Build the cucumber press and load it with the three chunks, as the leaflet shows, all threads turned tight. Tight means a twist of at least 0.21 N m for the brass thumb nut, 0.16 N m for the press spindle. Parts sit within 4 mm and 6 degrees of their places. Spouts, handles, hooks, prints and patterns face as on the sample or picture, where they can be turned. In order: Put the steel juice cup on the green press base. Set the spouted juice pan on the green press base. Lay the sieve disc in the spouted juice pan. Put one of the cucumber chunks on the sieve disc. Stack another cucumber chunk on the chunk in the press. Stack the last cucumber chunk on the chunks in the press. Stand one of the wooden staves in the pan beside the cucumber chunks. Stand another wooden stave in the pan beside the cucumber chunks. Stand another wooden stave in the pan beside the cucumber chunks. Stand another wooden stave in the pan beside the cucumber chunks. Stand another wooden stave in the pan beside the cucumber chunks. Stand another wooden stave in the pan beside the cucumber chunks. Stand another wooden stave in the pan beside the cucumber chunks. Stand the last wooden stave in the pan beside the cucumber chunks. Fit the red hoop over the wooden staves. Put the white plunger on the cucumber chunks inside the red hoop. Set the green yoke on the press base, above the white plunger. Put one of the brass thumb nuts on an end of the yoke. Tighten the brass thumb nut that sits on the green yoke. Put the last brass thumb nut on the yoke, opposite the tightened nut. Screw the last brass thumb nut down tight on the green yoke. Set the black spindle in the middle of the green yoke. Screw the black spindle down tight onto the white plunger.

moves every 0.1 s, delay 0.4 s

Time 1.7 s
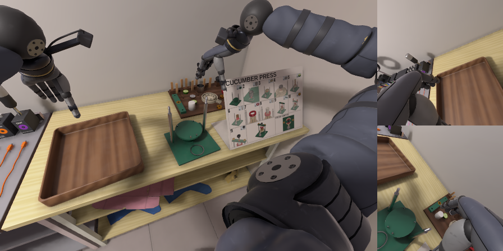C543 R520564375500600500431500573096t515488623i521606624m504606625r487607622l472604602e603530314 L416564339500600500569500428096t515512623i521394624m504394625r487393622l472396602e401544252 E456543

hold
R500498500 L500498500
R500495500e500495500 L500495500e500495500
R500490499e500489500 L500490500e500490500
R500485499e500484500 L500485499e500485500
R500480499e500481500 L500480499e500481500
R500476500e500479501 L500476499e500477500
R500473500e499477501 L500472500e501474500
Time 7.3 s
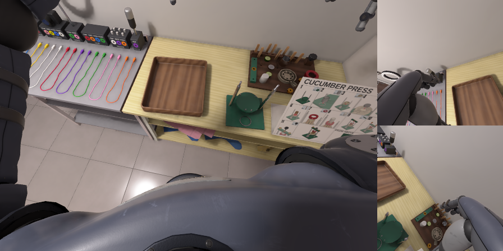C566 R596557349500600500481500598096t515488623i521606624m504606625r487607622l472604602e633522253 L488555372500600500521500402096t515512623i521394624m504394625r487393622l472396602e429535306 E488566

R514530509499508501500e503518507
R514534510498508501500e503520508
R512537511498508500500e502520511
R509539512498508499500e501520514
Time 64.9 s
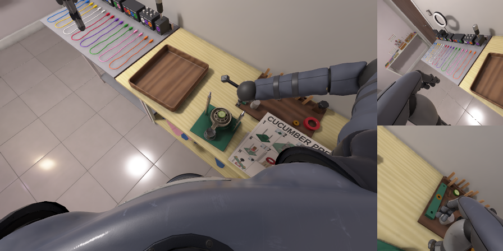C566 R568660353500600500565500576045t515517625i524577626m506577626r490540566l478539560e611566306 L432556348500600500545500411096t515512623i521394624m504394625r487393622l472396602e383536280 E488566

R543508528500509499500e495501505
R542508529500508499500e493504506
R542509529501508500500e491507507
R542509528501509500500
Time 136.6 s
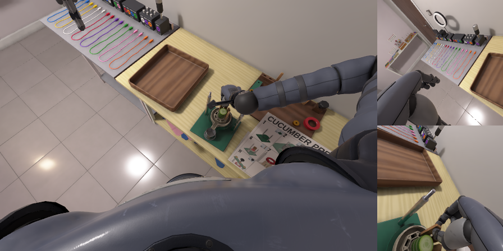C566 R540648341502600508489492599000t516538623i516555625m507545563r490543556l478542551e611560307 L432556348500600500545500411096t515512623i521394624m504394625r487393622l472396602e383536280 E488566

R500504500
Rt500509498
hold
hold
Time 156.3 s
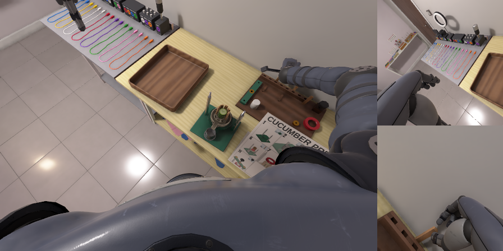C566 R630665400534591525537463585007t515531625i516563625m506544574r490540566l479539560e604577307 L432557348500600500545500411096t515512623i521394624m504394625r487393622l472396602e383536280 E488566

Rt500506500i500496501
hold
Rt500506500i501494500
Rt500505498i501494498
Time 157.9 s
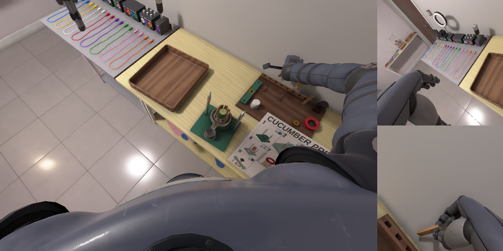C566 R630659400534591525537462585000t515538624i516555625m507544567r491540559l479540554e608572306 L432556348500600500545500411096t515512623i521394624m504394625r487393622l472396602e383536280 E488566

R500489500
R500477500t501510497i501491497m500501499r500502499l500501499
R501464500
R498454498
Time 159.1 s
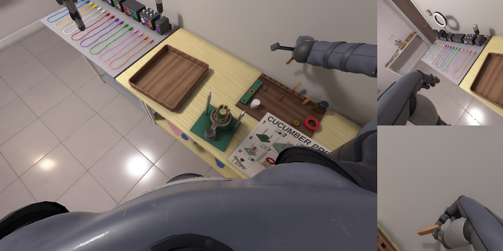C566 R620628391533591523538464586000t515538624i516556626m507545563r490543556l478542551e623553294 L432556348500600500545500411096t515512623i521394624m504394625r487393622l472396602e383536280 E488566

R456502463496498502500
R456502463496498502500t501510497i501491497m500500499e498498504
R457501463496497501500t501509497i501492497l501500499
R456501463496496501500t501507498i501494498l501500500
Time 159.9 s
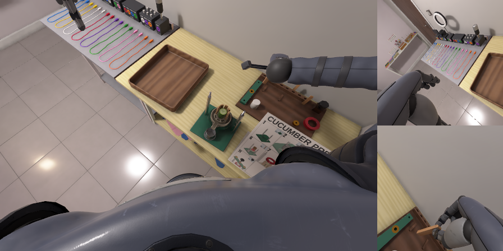C566 R586628362529594516535474590000t515538624i516556626m507545563r490543556l478542551e625552292 L432556348500600500545500411096t515512623i521394624m504394625r487393622l472396602e383536280 E488566

R457500464496489501500t501511497i501490497r499500500e484506519
R459500466496486501500m500501499r499500499l500501499e484507517
R463501468496484501500i502489496r500501498e486507514
R467505472497484500500i502490496m500501498
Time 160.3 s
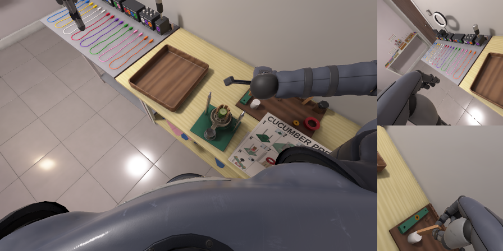C566 R565628344526596513524480595000t515538624i516556625m507544565r490542558l478541552e620556298 L432556348500600500545500411096t515512623i521394624m504394625r487393622l472396602e383536280 E488566

R471511476497485500500t501507498i501492497
R478522481497488500500t501506498i501494498
R486533488499492500500m500499501r500499500
R493537496r500499501l501499501e489517506
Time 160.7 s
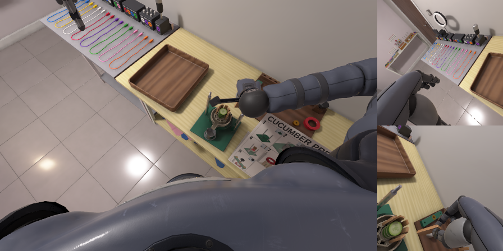C566 R550628332522596514506485599000t515539624i516556625m507545564r490543556l478542551e615558304 L432556348500600500545500411096t515512623i521394624m504394625r487393622l472396602e383536280 E488566

R497532501t501507498
R499521505
R499512508t501508497i501493497
R499504508r500501499l500501499
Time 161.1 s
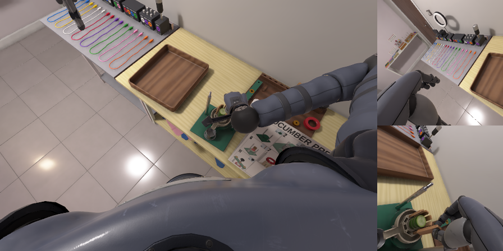C566 R541641325521597515491487599000t515538624i516556625m507545564r490543556l478542551e607567309 L432556348500600500545500411096t515512623i521394624m504394625r487393622l472396602e383536280 E488566

R499501504
Rt501510497i501490497m500500499
Ri502489497
hold
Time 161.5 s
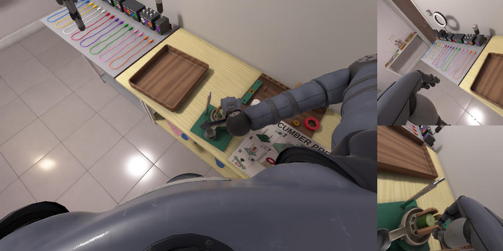C566 R541647327521597515491487599000t515539624i516556625m507544564r490542557l478541552e606569309 L432556348500600500545500411096t515512623i521394624m504394625r487393622l472396602e383536280 E488566

R500500500499499500500i502489496
R501500500t502509497i501491497m500501500
R501501500499499500500t502508497i501493497
R501501499498498500500t501507498i500494498
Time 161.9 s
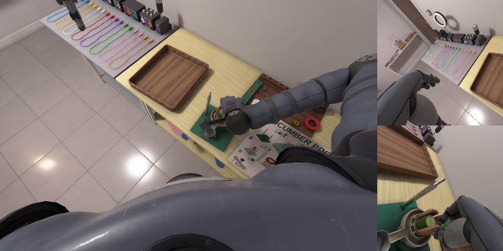C566 R541647328521597515491487599000t515539624i517556626m507544563r490543556l478542551e605569309 L432556348500600500545500411096t515512623i521394624m504394625r487393622l472396602e383536280 E488566

R501501500498498500500t501506498m500500501
R501500500499498500500t501509497i501491497
R501501500499498500500
R501501500499498500500m500500499
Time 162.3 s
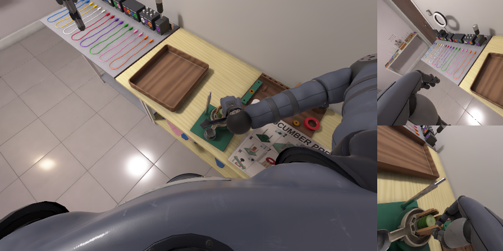C566 R541648328520597514489488599000t516538624i516556625m507545563r490543556l478542551e606569309 L432556348500600500545500411096t515512623i521394624m504394625r487393622l472396602e383536280 E488566

R500500500499499500500i501492497
R500500500499499500500
hold
hold
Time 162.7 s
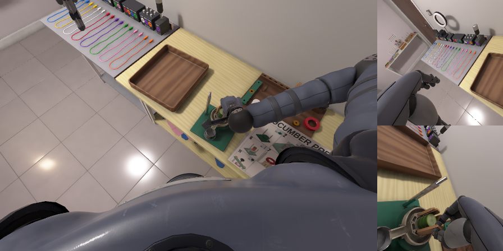C566 R541648328520597512486491599000t516539624i516556625m507545563r490543556l478542551e607567308 L432556348500600500545500411096t515512623i521394624m504394625r487393622l472396602e383536280 E488566

Rt501510497i502490497
Ri502489496
R500500500
R500501501500499500500i501490497
R500503501t501509497i501492497
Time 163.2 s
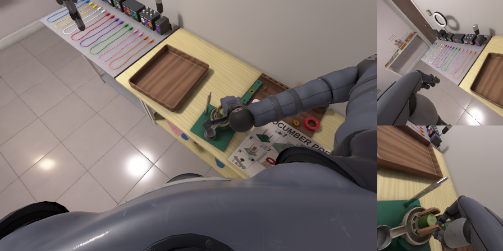C566 R541648328520597511485492598000t516539624i516556625m507545563r490543556l478542551e608567308 L432556348500600500545500411096t515512623i521394624m504394625r487393622l472396602e383536280 E488566

R500504500t501508497
R500505499t501506498i501494498
R500504499m500500501l501499501
Rt501509497i501492497
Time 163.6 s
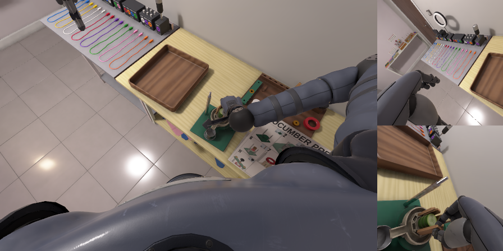C566 R541648328520597511484492598000t516538624i516556625m507545563r490543556l478542551e608567308 L432556348500600500545500411096t515512623i521394624m504394625r487393622l472396602e383536280 E488566

R499500500i502491497
Rl500501500
Rt501510497i502490497m500500499l500501499
R500501500
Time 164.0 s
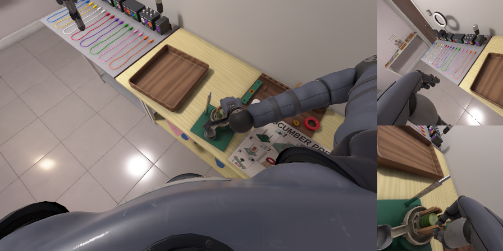C566 R542650328520597512484492598000t516538624i516556626m507545563r490543556l478541551e608568308 L432556348500600500545500411096t515512623i521394624m504394625r487393622l472396602e383536280 E488566

R500502500
R500504500t501508498i501491497
R500505500t500507498i500493497
Rt500503499i500497499
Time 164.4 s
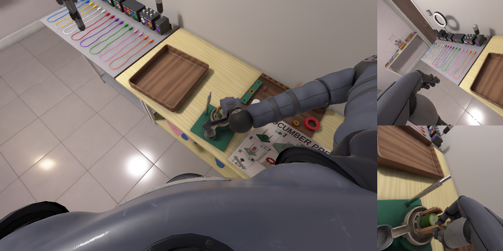C566 R541650328520597511484492598000t516539624i517556626m507545563r490543556l478542551e607568308 L432556348500600500545500411096t515512623i521394624m504394625r487393622l472396602e383536280 E488566

Rt500501500i501500500e499498502
Rt501499500i501501500
Rt500498500i500502500
R500500500t500496500i499503500
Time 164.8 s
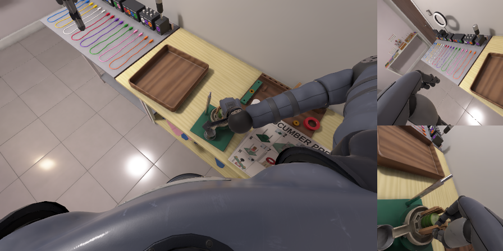C566 R541652328520597511484492598000t515538624i516556625m507545563r490543556l478542551e607569308 L432556348500600500545500411096t515512623i521394624m504394625r487393622l472396602e383536280 E488566

Ri499504500
Rm500500502r500499502l500499501
Rt500498500m500499507r500498506l501498505
Rm499499505r500499504l500499504
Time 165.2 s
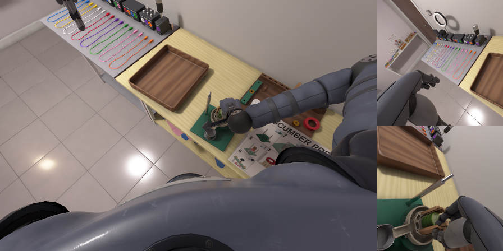C566 R541652328520597511484492598000t516536625i517558626m507545563r490543556l478542551e607569309 L432556348500600500545500411096t515512623i521394624m504394625r487393622l472396602e383536280 E488566

Rm499499507r500497504l501498504
Rm499499505r500498504l501498503
Rm500500505
Rl500500502
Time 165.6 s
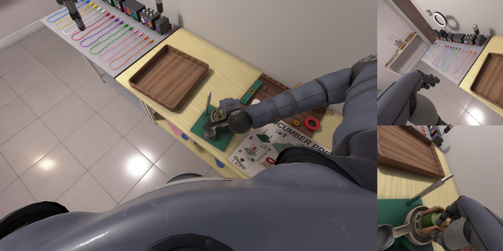C566 R541652328520597512484492598005t515533625i516562626m507545565r490542559l478541553e607569309 L432556348500600500545500411096t515512623i521394624m504394625r487393622l472396602e383536280 E488566

Rr500501502
Rl500500501
R500497500l500500501
R500490500
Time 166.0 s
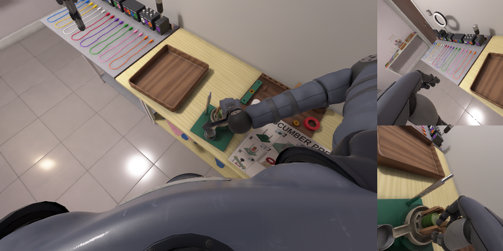C566 R541652328520597511484492598005t515532625i516562626m506543573r490539564l479538558e607569309 L432556348500600500545500411096t515512623i521394624m504394625r487393622l472396602e383536280 E488566

R501484500t500498500i499501500
R501482500
R505485503500502500500t500499500
R513491510500505501500
R523497518501508503500e516487488
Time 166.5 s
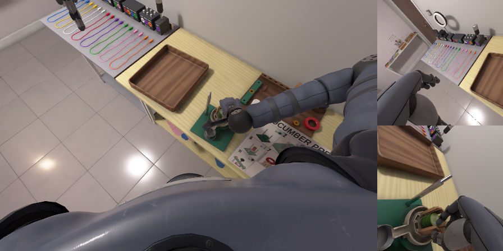C566 R541649328520597512484491598005t515532625i516562626m506544574r490540566l479539559e608567308 L432556348500600500545500411096t515512623i521394624m504394625r487393622l472396602e383536280 E488566

R532502525501510504500
R537504529501512505500
R540505530501513505500
R541505529502513505500
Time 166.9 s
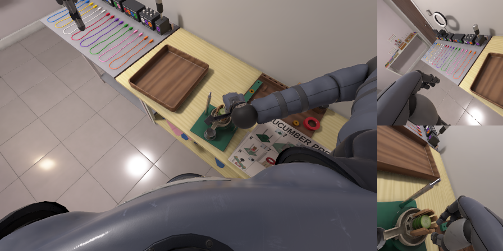C566 R544644330520597511487491599007t515531625i515563626m506544574r490540566l479539559e611564306 L432556348500600500545500411096t515512623i521394624m504394625r487393622l472396602e383536280 E488566

R542505527503514505500
R543506524503514505500e511493486
R544506522503513505500e510492487
R545505521503513504500
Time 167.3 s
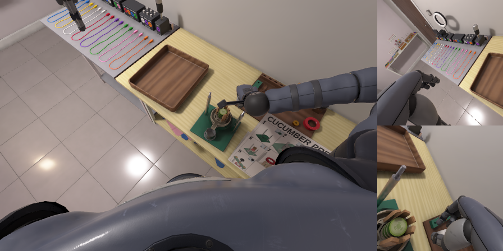C566 R561646343514599509507490599007t515531625i515563626m506544574r490540566l479539559e620559296 L432557348500600500545500411096t515512623i521394624m504394625r487393622l472396602e383536280 E488566

R546505518503513504500
R547505517503514504500
R546505517503513504500
R546506517504513503500
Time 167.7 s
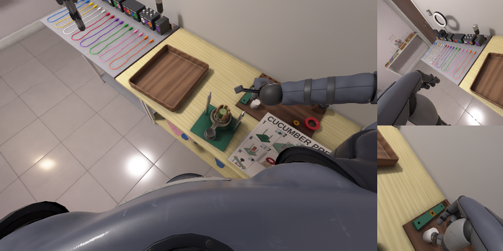C566 R579648353509599511527487595007t515531625i515563626m506544574r490540566l479539559e625556290 L432556348500600500545500411096t515512623i521394624m504394625r487393622l472396602e383536280 E488566

R546505517504513503500
R546506517504514503500e499500502
R546505518505514503500
R546505518505513503500
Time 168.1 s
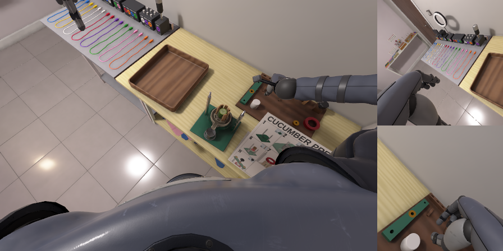C566 R596650360506599513544486589007t515531625i515563626m506544574r490540566l479539559e627556287 L432556348500600500545500411096t515512623i521394624m504394625r487393622l472396602e383536280 E488566

R546506516504513502500
R545505517505513502500
R545506517505513502500
R544507516505513502500e490509514
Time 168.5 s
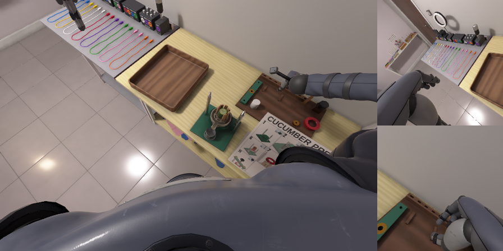C566 R616653368504598519562483577007t515531625i515563626m506544574r490540566l479539559e627556287 L432556348500600500545500411096t515512623i521394624m504394625r487393622l472396602e383536280 E488566

R540509515504512501500
R530510512503509500500
R518512507502506500500
R508509503
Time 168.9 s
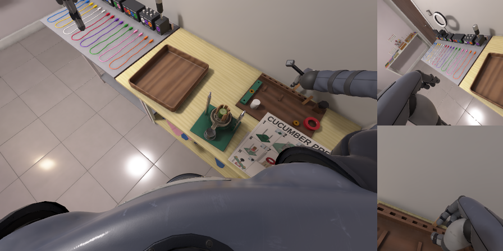C566 R638656376504597525577481561007t515531625i515563626m506544574r490540566l479539559e624560291 L432556348500600500545500411096t515512623i521394624m504394625r487393622l472396602e383536280 E488566

R503504500
hold
hold
hold
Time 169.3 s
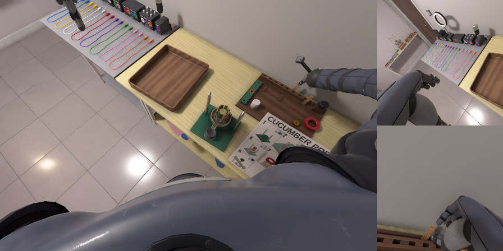C566 R649661380506596528584480550007t515531625i515563626m506544574r490540566l479539559e619565296 L432556348500600500545500411096t515512623i521394624m504394625r487393622l472396602e383536280 E488566

hold
R500502502500499500500
R501504504500497500500
R500507505500497500500
R500509504500497500500
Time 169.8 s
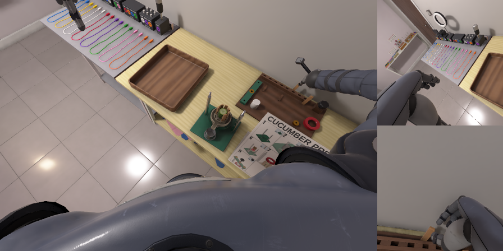C566 R650661380507596528584479550007t515531625i515563626m506544574r490540566l479539559e619566296 L432556348500600500545500411096t515512623i521394624m504394625r487393622l472396602e383536280 E488566

R500510502
R500510500
hold
R500502500
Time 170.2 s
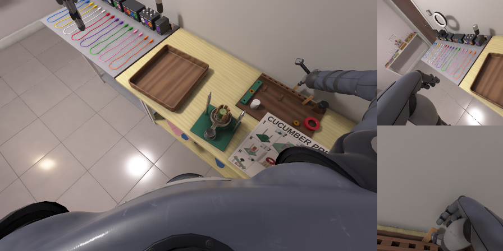C566 R650664382505596528582480554007t515531625i515563626m506544574r490540566l479539559e617568298 L432556348500600500545500411096t515512623i521394624m504394625r487393622l472396602e383536280 E488566

hold
Rt500506500i501493500
hold
Rt500506500
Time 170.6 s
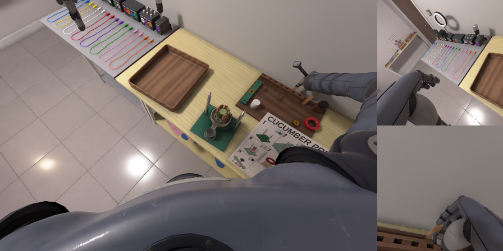C566 R650666382505596529582479554007t515531625i515563626m506544574r490540566l479539559e616571298 L432556348500600500545500411096t515512623i521394624m504394625r487393622l472396602e383536280 E488566

Rt500504499i501495499
R500497500t500508497i501491497m500500498r500500498l500501498
R500493500t501509497i502490496m500500497r500500497l501500497
R500489500t501506498i501493497m500500497l501501497
R501486500t501507498m500500497r500500497l501501498
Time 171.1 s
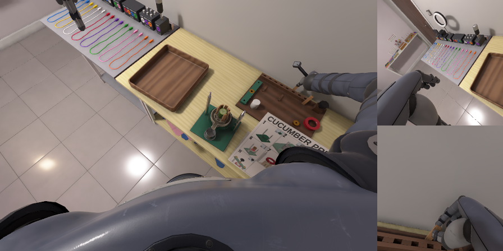C566 R650667382505596528582479554000t515536625i516557626m506544574r490540566l479539559e615571298 L432556348500600500545500411096t515512623i521394624m504394625r487393622l472396602e383536280 E488566

R500486500t501510497i501491497m500500497r499500497l500500498
R500488499t502511497i502490497m500500497l500500498
R500491500t502511496m500500497r500500497l500500498
R500496500m500500497l500501498
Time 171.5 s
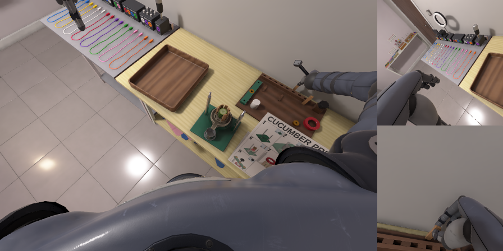C566 R650664382505596528582479554000t515537624i517555625m506544571r491540563l479539557e617569298 L432556348500600500545500411096t515512623i521394624m504394625r487393622l472396602e383536280 E488566

Rt501508497i501492497m500500497r500501497l500501498
Rt501506498i501493497m500500497
Ri500494498l500501499
R500496500t501508498i500493498r500502499
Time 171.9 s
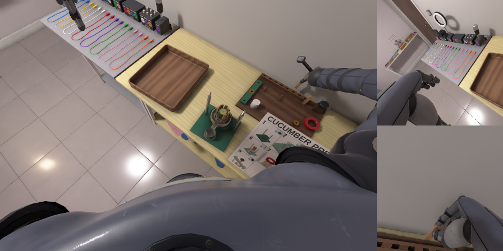C566 R650659382505596528582479554000t515538624i517555626m506544567r490540560l479540554e620565296 L432556348500600500545500411096t515512623i521394624m504394625r487393622l472396602e383536280 E488566

R500490500t501510497i501490497m500501500e503491499
R500478500i502490496m500501499
R500465499t501508498i501492497r499501499l500500499
R498455498t501506498i501495498
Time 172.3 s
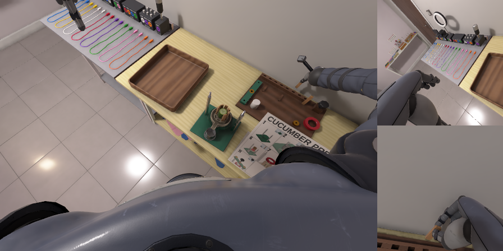C566 R650659382505596528582479554000t515537624i517555625m506544564r490541558l478541552e620565296 L432556348500600500545500411096t515512623i521394624m504394625r487393622l472396602e383536280 E488566

R493449497m500499501r500500501l500500501
R483452493500499500500t502505498m500499502r500499501
R471462488500498500500t502506498i501494498r500499501
R460475484500497500500t501509497i501491497l501500500
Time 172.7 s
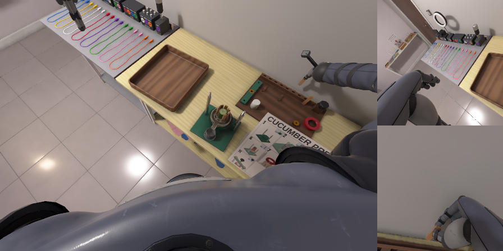C566 R650648382505596528582479554000t515537624i516554625m506545563r490543556l478541551e625557290 L432557348500600500545500411096t515512623i521394624m504394625r487393622l472396602e383536280 E488566

R452488481500497500500t501511497i501490497m500501499r500500499
R449496479500497500500i502490496r500501499l500500499
R448500479500497500500m500501498
R448501479500497501500t501509497i501492497m500500499r500501499
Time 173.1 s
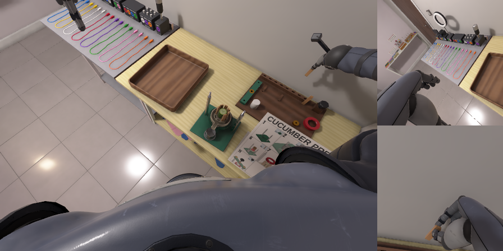C566 R643631380505596529581479555000t516537624i516555625m506544565r490542557l478541552e630551282 L432556348500600500545500411096t515512623i521394624m504394625r487393622l472396602e383536280 E488566

R447501479499496501500t501508498i501493498
R448501480e497500511
R448501479499497500500i501492497e494500515
R448500480500496500500t501506498i501493498
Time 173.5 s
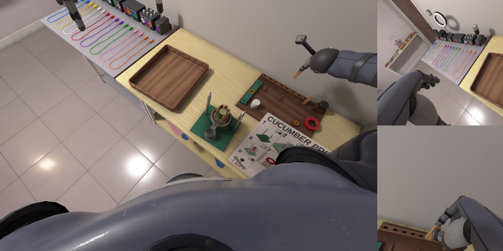C566 R619628370504596529578478559000t515537624i517555625m506545563r490543557l478541551e632550278 L432556348500600500545500411096t515512623i521394624m504394625r487393622l472396602e383536280 E488566

R448501479499497501500t501504498i500495498m500499501r500499501l501500501
R448501479499497501500t501503499i500497499m500499503r500499502l501499502
R448500479499497501500t501502499i500498499m500499504r500499503l501499503e485507527
R449500479499497501500t501506498i501495498r500499503e481507530
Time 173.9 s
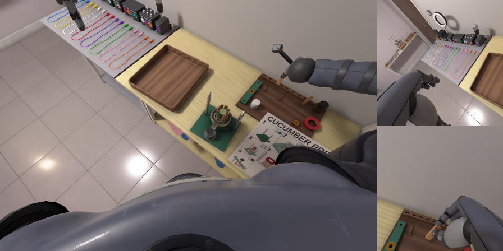C566 R600628362503596529576479562000t515538624i516555626m507545563r490543556l478541551e630550281 L432556348500600500545500411096t515512623i521394624m504394625r487393622l472396602e383536280 E488566

R449500478499497501500t501509497i501491497m500500501r500499500l501500500e477509532
R450501476498497501500t502511497i502490497m500501498r500500498l500501498e474512532
R451501473498497501500i502489497m500500497e470514532
R453500471498497502500t501511497i502489496m500500497r500501498l500501498e469515529
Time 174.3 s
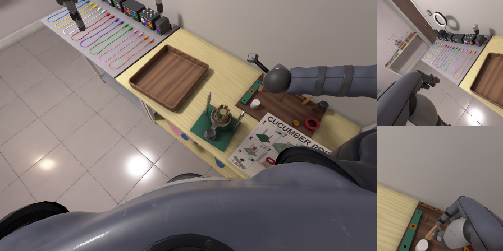C566 R578628353500596528573480565000t515537624i516555626m507544566r490542558l478541553e625554291 L432556348500600500545500411096t515512623i521394624m504394625r487393622l472396602e383536280 E488566

R455500468498496502500t501509497i501491496m500501498r500501498e467516527
R459506468497497502500t501507498i501494498m500501499e465520524
R464513471497497502500t501505498i501496498r499500500e465523519
R473524479498498502500m500499502r500500501l500499501
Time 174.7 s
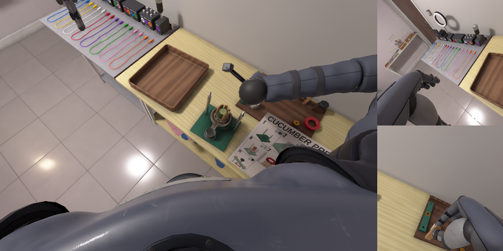C566 R556628343498596527570482569000t516538624i517555626m507544565r490542558l478541552e614558305 L432556348500600500545500411096t515512623i521394624m504394625r487393622l472396602e383536280 E488566

R485535488t500504499r500499502l501499502
R495538496t501508498i501492498
R501531501t501510497i501489497m500500499r500500499l500501500e496511498
R504521504t501511496i501489496l500501499
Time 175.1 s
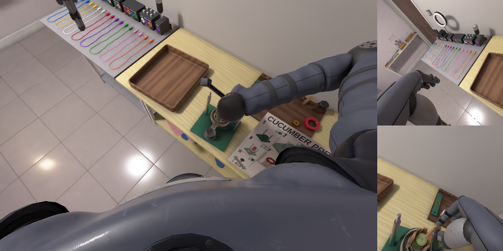C566 R539630330494597523568487573000t516537624i517555626m507545563r490543556l478542551e599567315 L432556348500600500545500411096t515512623i521394624m504394625r487393622l472396602e383536280 E488566

R506511507t501510497m500501498r500501498
R505504506499500500500t501507498i501493498l500500499
Ri501494498
R500500501m500500501
